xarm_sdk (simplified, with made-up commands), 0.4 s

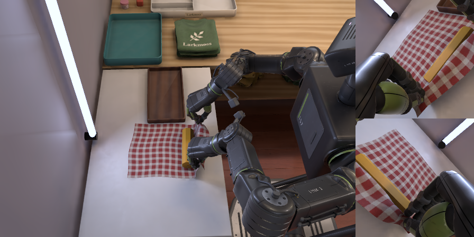R 416 -156 91, 1 0 -100, 98 20 1, 0, tips 15 32 123, 21 47 124, 3 46 125, -13 47 122, -27 49 109. L 416 13 99, 0 0 -100, -92 40 0, 0, tips 15 -43 125, 21 -49 125, 5 -53 127, -12 -47 121, -28 -49 110. Base. Camera 502 644 1085, -1 -63 -78, -100 2 0
right.set_servo_cartesian([416.1, -156.3, 91.2, 179.5, 0.4, 101.8])
right.set_gripper_position(0)
right.move_thumb(15.3, 32.1, 123.3)
right.move_index(21.1, 46.6, 124.4)
right.move_middle(2.5, 46.0, 124.8)
right.move_ring(-12.8, 47.3, 121.8)
right.move_little(-27.3, 49.1, 109.1)
left.set_servo_cartesian([416.2, 13.5, 99.3, 179.8, 0.0, -113.7])
left.set_gripper_position(0)
left.move_thumb(15.1, -43.0, 124.7)
left.move_index(21.1, -49.4, 125.3)
left.move_middle(4.8, -53.1, 126.5)
left.move_ring(-12.1, -46.7, 121.3)
left.move_little(-27.6, -48.9, 109.6)
base.move(0.0, 0.0, 0.0)

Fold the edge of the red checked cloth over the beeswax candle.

right.set_servo_cartesian([470.6, -156.6, 81.4, 179.7, -0.2, 101.8])
right.move_thumb(19.4, 63.6, 109.3)
right.move_index(18.2, 29.7, 115.8)
right.move_middle(5.3, 38.3, 120.0)
right.move_ring(-12.7, 48.0, 121.8)
right.move_little(-27.1, 49.8, 109.1)
left.set_servo_cartesian([475.4, 13.1, 89.3, 180.0, 0.0, -113.8])
left.move_thumb(19.1, -77.5, 106.6)
left.move_index(19.0, -30.5, 115.9)
left.move_middle(4.6, -41.0, 120.6)
left.move_ring(-12.1, -46.6, 121.3)
left.move_little(-27.7, -49.6, 109.6)
